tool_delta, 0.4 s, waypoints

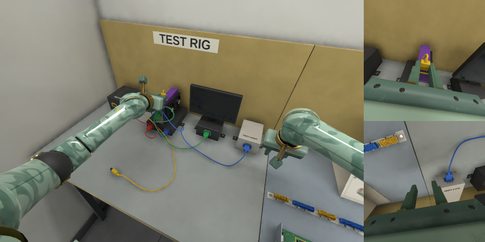R 321 481 378, 15 93 33, -90 -1 44, 36. L -87 428 659, 40 36 85, 91 0 -42, 20. Base. Head 25 41. Camera 599, 0 66 75, 100 0 0

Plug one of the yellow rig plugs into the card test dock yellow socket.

R499501502500500500500 L486500506500496500481 B500500500
